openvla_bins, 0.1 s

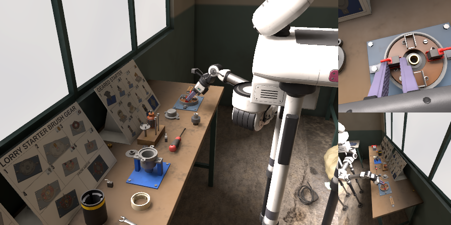R 113 -84 1741, -59 60 54, 31 -45 84, 19. Base. Camera 793, -3 -88 -47

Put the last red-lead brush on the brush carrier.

128 128 128 128 128 128 30 128 128 128
